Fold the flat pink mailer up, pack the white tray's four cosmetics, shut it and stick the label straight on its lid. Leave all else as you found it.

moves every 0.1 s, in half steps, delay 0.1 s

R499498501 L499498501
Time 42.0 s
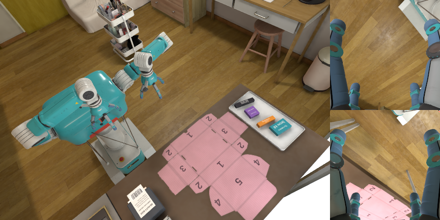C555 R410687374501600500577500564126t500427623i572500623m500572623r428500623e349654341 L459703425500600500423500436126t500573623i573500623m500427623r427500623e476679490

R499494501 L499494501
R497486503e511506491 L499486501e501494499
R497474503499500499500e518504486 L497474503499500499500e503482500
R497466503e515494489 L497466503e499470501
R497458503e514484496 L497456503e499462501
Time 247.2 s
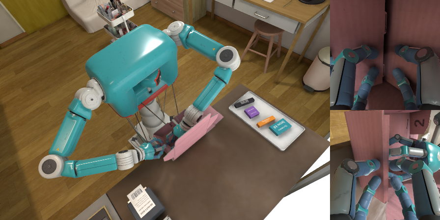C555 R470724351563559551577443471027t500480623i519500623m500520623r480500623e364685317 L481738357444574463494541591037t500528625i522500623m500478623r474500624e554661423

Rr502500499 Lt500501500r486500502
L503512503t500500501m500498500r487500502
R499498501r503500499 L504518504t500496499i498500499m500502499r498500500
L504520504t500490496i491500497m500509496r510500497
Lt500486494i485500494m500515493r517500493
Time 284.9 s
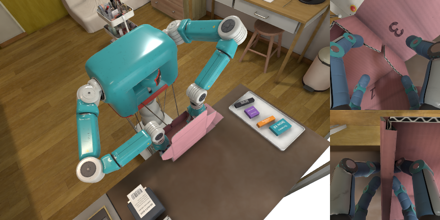C555 R472737353506600504600495492019t500483620i516500620m500515619r483500620e408680310 L514726386498600500577501564069t500543623i543500623m500460623r457500623e557632433

L499500501m500482503r482500503
Lt500517503r476500505
Li518500502r479500503
Li519500502r478500502
Li519500502r477500502
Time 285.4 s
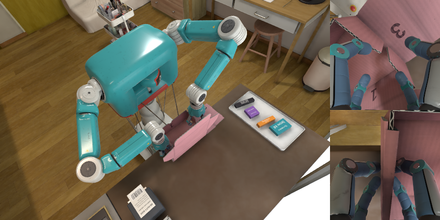C555 R472737353506600504600495492019t500483620i516500620m500515619r483500620e408680310 L514726386498600500577501564077t500545623i535500621m500455623r466500621e556632433

L500508503i520500502r476500502
Rr501500500 Li520500502r479500501
Li520500501
Ri499500500m500500501 Li519500501r491500500
Li517500500r497500500
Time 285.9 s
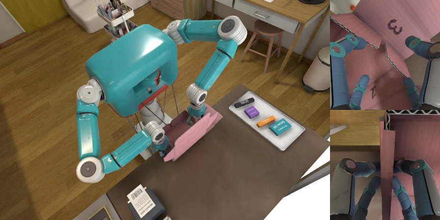C555 R472737353506600504600495492019t500483620i516500620m500515619r483500620e408680310 L515725386498600500577501564078t500545623i545500623m500454623r444500623e557632433

Lt500499500i512500501m500501500r495500500
Rm500499500r501500499 L498512506t500498500i502500501m500502500r507500501
Li499500500r512500500
Li499500500
Rm500500499 Li499500500r503500500
Lt500493499i490500499m500511499r512500501
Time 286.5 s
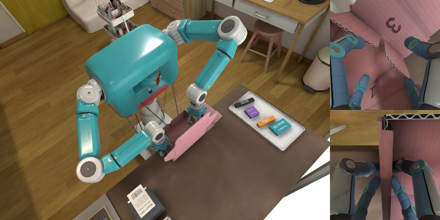C555 R472737353506600504600495492019t500483620i516500620m500516620r483500620e408680310 L515726386499600499577501564075t500544623i544500623m500456623r444500623e556632433

Lt500485498i480500497m500521496r523500500
L499510504t500481496i474500494m500527493r532500498
Rt500499500 Lt500506501i508500502m500492501r514500501
Rt500499500r501500500 Li516500503r508500501
Rt500500501
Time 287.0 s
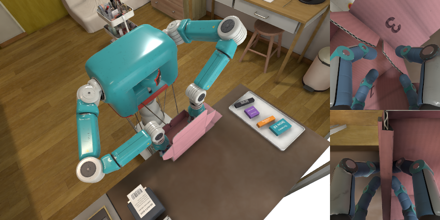C555 R472737353506600504600495492020t500483620i516500620m500516620r483500619e408680310 L514726386500600498577501564049t500534622i529500622m500471621r460500622e556632432

Rt500501500m500499500 Lr499500501
Li509500500r498500501
Li509500501r497500502
Li510500501
Li510500501r496500502
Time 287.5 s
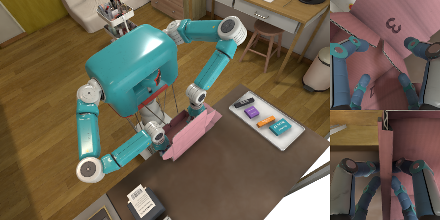C555 R472737353506600504600495492019t500483620i516500620m500516620r483500620e408680310 L514726386499600499577501564073t500543623i539500622m500457623r460500623e556632432

Li511500501r495500501
Li511500501r494500501
Rm500499499 Li511500501
Ri499500499 Li512500501r493500501
Rt500501499 Li512500501r493500501
Li513500501r492500501
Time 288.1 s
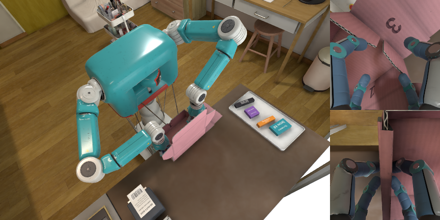C555 R472737353506600504600495492019t500483620i516500620m500516619r483500620e408680310 L514726386499600499577501564073t500543623i541500622m500456623r459500623e556632433

Lr492500501
Li513500501r492500501
Li513500501r491500501
Li513500501
Li513500501
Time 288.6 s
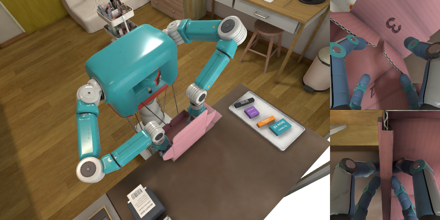C555 R472737353506600504600495492019t500483619i516500620m500516619r483500620e408680310 L514725386499600499577501564073t500543623i543500623m500456623r457500623e556632433

Li513500501
Rm500498500 Li513500501
Ri499500500 Li513500501r493500502
Li513500501r494500502
Li513500501
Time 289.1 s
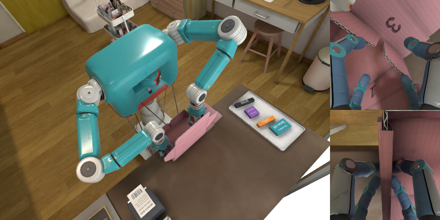C555 R472737353506600504600495492019t500483619i516500620m500515620r483500620e408680310 L515725385499600499577501564073t500543623i544500623m500456623r454500623e556632433

Rm500499500
Lr496500502
Lr496500501
hold
Rt500501500m500499499 Lr496500501
Lr497500501
hold
L499516507501502501500
Li511500500e495504493
L498518509500500500500r497500501
L496518507500500497500
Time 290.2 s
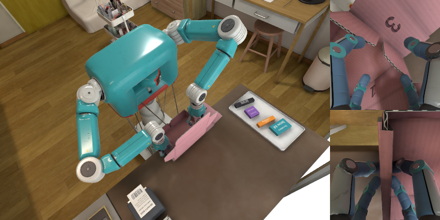C555 R472737353506600504600495492019t500483620i516500620m500515620r483500620e408680310 L515725385499600498577502564073t500543623i545500623m500456623r455500624e556631433

Ri499500500r501500499 L499518507r498500501
Ri500500501 L499518507500500500500t500498500i501500501m500503500r501500500
Ri499500500 L499520507499500499500t500492499i491500500m500511499r510500499
Ri500500499 L498520509500500497500t500486497i482500497m500520496r519500497
Ri500500499 L498516506500500497500t500501500i503500501m500499500r500500501
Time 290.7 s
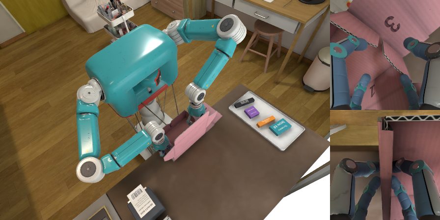C555 R472737353506600504600495492019t500483620i516500620m500516620r483500619e408680310 L515726386501600496577502564069t500541623i539500623m500459623r458500622e555630432

Li509500501r496500502
Li515500502r494500502
Li517500502r493500502
Li519500502r492500502
Rr501500500 Li521500502r491500503
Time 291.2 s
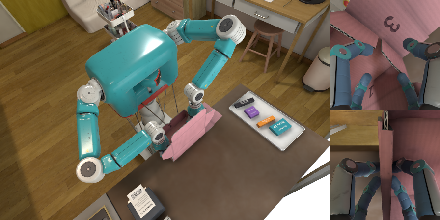C555 R472737353506600504600495492019t500483620i516500620m500516620r483500619e408680310 L514727386503600494577501564069t500542623i532500621m500459623r463500622e555630432

Li522500502r490500503
Li523500502
Li523500502r489500502
Li523500501r489500502
Li523500501
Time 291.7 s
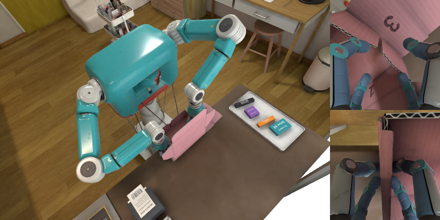C555 R472737353506600504600495492019t500483620i516500620m500516620r483500620e408680310 L514726385503600494577501564070t500542623i537500622m500459623r460500623e555630432

Li524500500r490500501
Lr491500501
Rt500501499 Li523500500
Li524500500
Lr493500501
L498520509i525500500
Lt500499500i521500501m500501500r494500501
L498522509t500497499i502500501m500504499r502500500
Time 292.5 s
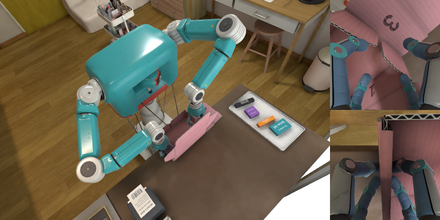C555 R472737353506600504600495492019t500483619i516500620m500516620r483500620e408680310 L515726385503600494577501564070t500542623i539500622m500459623r457500623e555630432

Rm500500499 Lt500492499i492500500m500510499r510500499
Rr502500500 Lt500488498i485500498m500517497r517500498
Lt500501501i506500502m500498501r498500502
Ri499500500m500499500 L499516507504500504500t500505501i511500502m500493501
Li516500502r495500503
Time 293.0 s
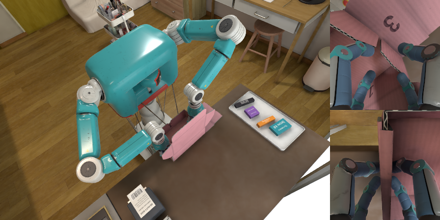C555 R471737353506600504600495492020t500483619i516500620m500516619r484500620e408680310 L514727386503600494577501564059t500537623i529500621m500465623r463500621e555630432

Li518500502r494500503
Ri499500500m500499500r501500499 Li520500502r493500503
Li521500502r493500503
Li521500502r492500504
Rt500501500 Li522500502r491500504
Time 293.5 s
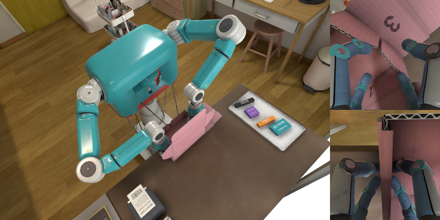C555 R472737353506600504600495492019t500483619i516500620m500516620r484500620e408680310 L514727386503600494577502564066t500540623i534500622m500460623r463500622e555630432

Li522500501
Li522500501r489500503
Li523500501
Rm500498500 Lr487500502
Li523500501
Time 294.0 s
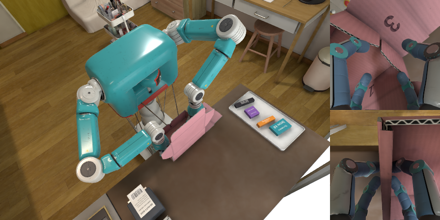C555 R472737353506600504600495492019t500483620i516500620m500516620r483500620e408680310 L514726386503600494577502564066t500540623i537500622m500460623r463500623e555630432

Li524500501r486500502
Lr485500502
Li525500501r485500502
Li525500501r485500502
Rm500499499 Li525500501r485500502
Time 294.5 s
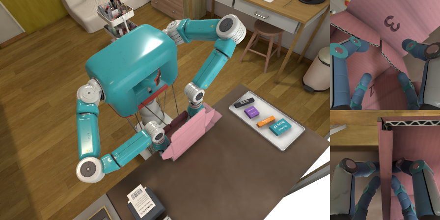C555 R472736353506600504600495492019t500483620i516500620m500515620r483500620e408680310 L514726385502600494577502564066t500540623i538500622m500460623r461500623e555630432

Li526500501r485500502
hold
Lr487500501
Rr501500499 Li525500500r489500501
Lr490500501
Li526500499
Lr491500502
Li527500499r492500502
Ri499500499 Lr493500502
Rr501500500 Lt500499500i513500501m500501500r499500501
Lt500497499i499500500m500505499r503500500
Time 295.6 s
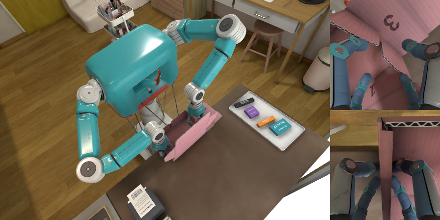C555 R472737353506600504600495492019t500483620i516500620m500516620r483500619e408680310 L514726385503600494577502564066t500540623i539500623m500460623r457500623e555630432

Lt500491498i488500498m500512498r512500498
Rt500501499 L498522509506500502500t500485496i481500495m500520495r519500496
L499516507t500500501i503500501m500499501r501500502
Lr500500503
L496512510506500505500i511500503
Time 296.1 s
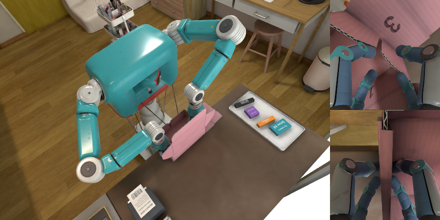C555 R472737353506600504600495492019t500483620i516500620m500515620r483500620e408680310 L514727386503600494577501564042t500529621i526500620m500474620r466500620e555630432

L496514510i510500502r497500504
Lt500501500i511500502
Rm500500499 Li512500503r497500504
Li513500503
Rt500501500i500500501 Li514500503r497500504
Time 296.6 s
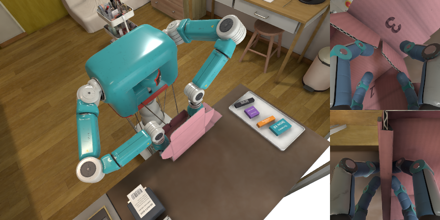C555 R472737353506600504600495492019t500483619i516500620m500516620r483500620e408680310 L514727386502600495577502563059t500536623i530500621m500464623r464500622e555630432

Li502500500
Ri499500500m500499500 Li497500499
L501518508507500504500i495500499r497500504
hold
hold
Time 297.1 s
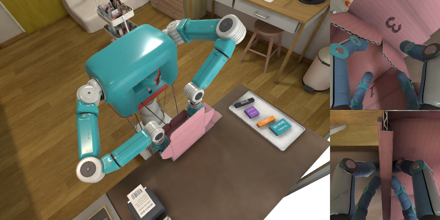C555 R471736353506600504600495492020t500483620i516500620m500516620r483500620e408680310 L514726386502600494577502563060t500537623i538500623m500463623r464500623e555630432

hold
Rm500498500 Lr496500503
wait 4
Lr495500503
hold
hold
Ri500500499m500499499 L499514507r495500502
L499506507
L499494507
L499482504t500504500i503500500m500496500r492500502
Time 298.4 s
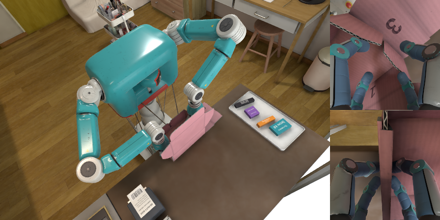C555 R472737353506600504600495492019t500483620i516500620m500516620r483500620e408680310 L514726387502600496577501564060t500537623i537500623m500463623r461500625e555630432

L497476503501498501500t500512500i512500500m500488500r484500500
L493478505499496499500t500520500i520500500m500480500r482500498
L491486508499496499500t500525500i526500500m500474500r479500498
Rt500501499i499500500 L492492506497496497500t500525500i526500500m500473500r478500498
L492494506496494496500i518500499m500481499r484500499
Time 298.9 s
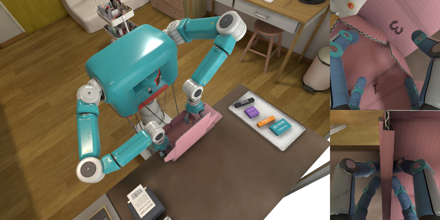C555 R472736353506600504600495492019t500483620i516500619m500516620r483500620e408680310 L513722388502600496576501565104t500559624i559500624m500442624r440500624e555627434

L491496508496494496500t500509499
L489496509497496497500
L491496508497496497500
Rt500501500i499500500 L489496506496494496500
L489496506496494496500
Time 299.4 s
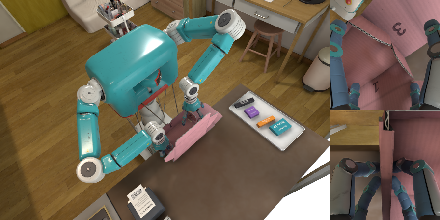C555 R472737353506600504600495492019t500483619i516500620m500516620r483500620e408680310 L510721389506600492572501569126t500573623i572500623m500428623r427500623e553625433

L491496508496496496500
L491496508496496496500
L492496506497496497500
L493496505499496499500e488490495
Le490490496
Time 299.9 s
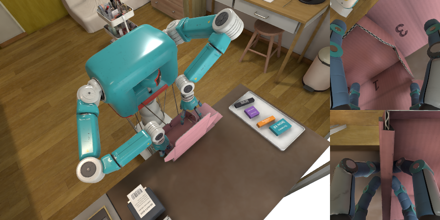C555 R472737353506600504600495492019t500483620i516500620m500516620r483500620e408680310 L508721391509599489569501572126t500573623i572500623m500427623r427500623e551623432

Rr502500499
hold
hold
Rm500499500r501500499
L499496501
L499496501499500499500
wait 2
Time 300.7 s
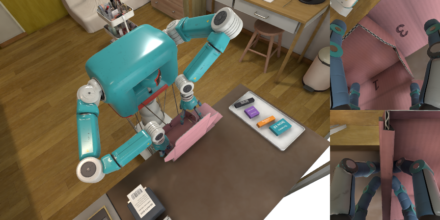C555 R472737353506600504600495492019t500483620i516500620m500516620r483500619e408680310 L508720391510599489569501573126t500573623i572500623m500427623r427500623e549621431

Ri498500500r501500500
hold
Ri498500499
Ri499500499
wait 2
L500500500
Rt500500499m500499499
L503504500500502500500
L504508501
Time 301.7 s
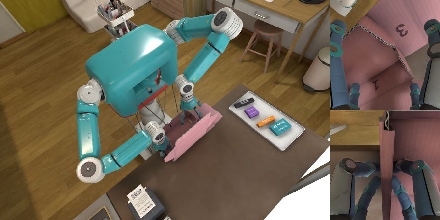C555 R472737353506600504600495492019t500483619i515500620m500515620r483500620e408680310 L508721391510599489569501572126t500573623i572500623m500427623r427500623e549622431

L504516501500502500500
Rt500501501 L503522500
Rm500499500 L500524500
L499522501
L497518503
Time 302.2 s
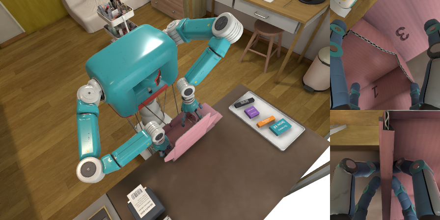C555 R472737353506600504600495492019t500483620i515500620m500516620r483500620e408680310 L509727391510599489570501572126t500573623i572500623m500427623r427500623e550625429

L499512501t500499500i499500500m500501500r502500500
L499506501t500494502i493500503m500507503r508500503
Rt500500499i500500499 L500504503t500488503i483500504m500516504r518500505
L500504503t500483504i475500505m500524505r527500506
Lt500488503i479500504r524500506
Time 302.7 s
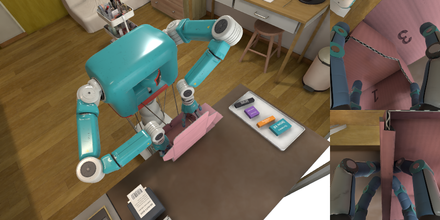C555 R472737353506600504600495492019t500483620i516500620m500516620r483500620e408680310 L509729391510599488570502572115t500565625i565500625m500437626r430500624e550627428

Lt500509497i510500496m500489496r497500498
Ri499500500 Lt500511497i509500497m500486496r499500499
Rt500501500 Lt500504498i500500499m500494498r507500501
L500502500t500503498i503500498m500493497r501500499
Ri499500500 Lt500500499i501500499m500497498r504500500
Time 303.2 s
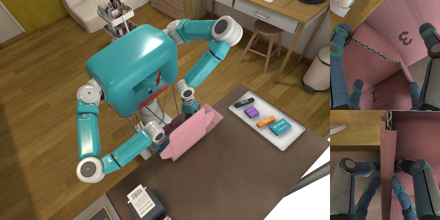C555 R472737353506600504600495492019t500483619i516500620m500515620r483500620e408680310 L509729391510599488570502572114t500565624i564500625m500438625r430500623e550628428

hold
Lt500498499i499500499m500500499r506500500
L499502501t500493501i492500502m500507502r511500503
Lt500484502i479500503m500521503r524500505
Lt500477501i466500501m500533501r537500503
Lt500483500i471500501m500526500r534500503
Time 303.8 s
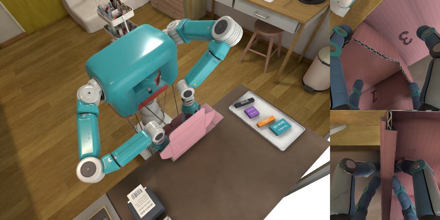C555 R472737353506600504600495492019t500483620i516500620m500516620r483500620e408680310 L509730391510599488570502572106t500560624i563500624m500440625r431500622e550628428

Lt500494499i482500500m500510499r526500502
Lt500517498i510500497m500477497r501500499
Ri499500500r502500500 L501508501i513500496m500474498r498500499
Li514500496
hold
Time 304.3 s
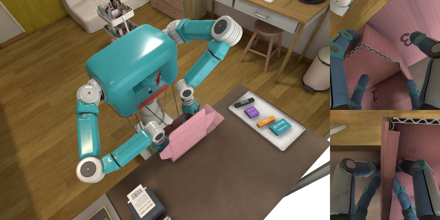C555 R472737353506600504600495492018t500484620i516500620m500515620r483500620e408680310 L509730391511599487570502571102t500559623i561500623m500444624r436500622e550628427

Ri498500500m500500499 Lt500502500i501500500
Rt500499500m500501500 L500502500i497500501
Lr504500502
Rr501500499
Lr505500502
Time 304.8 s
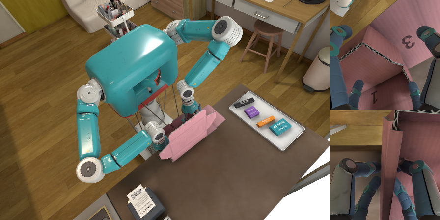C555 R472736353506600504600495492020t500483620i516500621m500516620r483500620e408680310 L509730391511599487570502572111t500563623i563500623m500438623r434500622e550628428

Ri499500499 Lr506500502
Lr507500502
hold
Ri499500499 Lr508500503
hold
Lr509500503
hold
Ri498500499 Lr510500502
hold
Rr501500499 Lr510500502
Lr510500502
Lr511500502
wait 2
L499506504r511500501
L499508504r512500501
Rr501500500 L499510504
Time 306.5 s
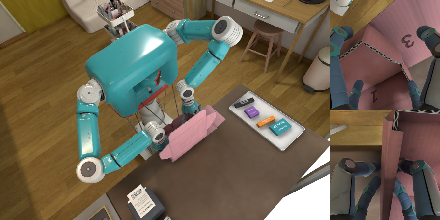C555 R472737353506600504600495492020t500483620i516500620m500516620r483500619e408680310 L509730390511598487570502572111t500563623i563500623m500438623r436500622e550628427

L499512504t500499500i499500500r508500502
L499512504t500494501i490500501m500509501r513500502
L499512504t500486501i479500501m500520501r523500502
L500512503t500479501i470500500m500530500r534500501
Lt500487500i479500500m500520499r529500502
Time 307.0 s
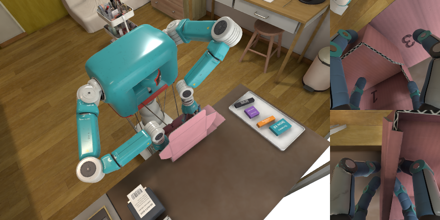C555 R472737353506600504600495492020t500483620i516500620m500516620r483500620e408680310 L509730390512598486570502571082t500550624i551500624m500454624r436500622e549628427

L503512503t500508499i507500499m500487499r506500502
Lt500512499m500481499r508500502
L504512501i510500498r509500502
L503512500t500501500i504500499m500495499
L503510500t500497500i498500500m500502500r507500502
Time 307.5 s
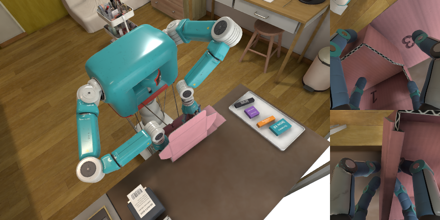C555 R472737353506600504600495492020t500483620i516500620m500516620r483500620e408680310 L509730390512598486570502572097t500556623i558500623m500445623r437500621e550628427

L504510501t500498500i496500500m500501500r510500502
Rr502500499 L506510500r512500502
Li497500500r514500502
Lr515500503
Li496500501r516500503
Li495500501r517500503
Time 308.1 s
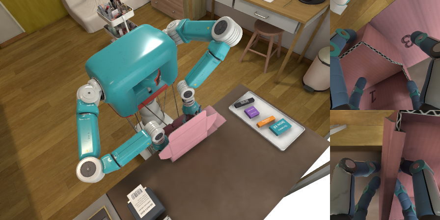C555 R472737353506600504600495492020t500483620i516500620m500516620r483500620e408680310 L510730389512598486570502571094t500554623i558500623m500446623r439500621e550628427

Li494500501r519500503
Lr520500503
Li493500500r521500503
Li492500501r523500503
Ri499500500 Li491500501r524500503
Li491500500r525500502
Rr502500500 Lr525500502
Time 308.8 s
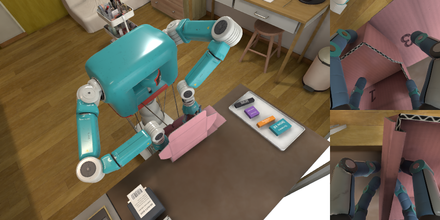C555 R472737353506600504600495492020t500483620i516500620m500516620r483500620e408680310 L510730389512598485570502571094t500554623i556500623m500446623r440500623e550628427

Lr526500501
Ri499500499 Li492500500r527500501
L500514506r528500501
Lr529500500
Lr530500500
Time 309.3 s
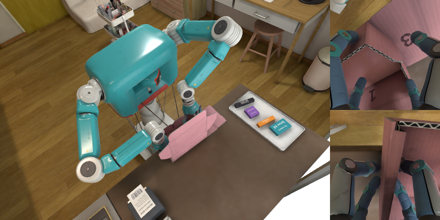C555 R472736353506600504600495492020t500483620i516500620m500516620r484500620e408680310 L510730389513598485570502571094t500554623i555500623m500446623r441500623e550628427

Lr530500500
Rr501500499 Li492500500r531500500
Lr531500499
R500496500501500499500 Lr532500499
R500494500503502497500 L499514507r533500499
R500490500504506496500 Lr533500499
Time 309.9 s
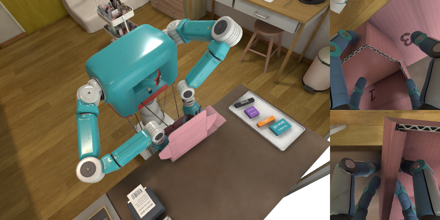C555 R472736353506600505599494491020t500483620i516500620m500516620r484500620e407680310 L510730389513598485570502571094t500554623i554500623m500446623r442500623e550628427

R499486499507510493500t500497503i506500503m500503503r494500503 Lr534500499
R499486499507508493500t500498503i507500503m500502503r493500503
R499490499504506496500t500499503m500501503 Li492500501r535500498
Rt500502501m500503501
Rt500501500i498500500m500499500r502500500 L501504501506500505500i501500501r494500501
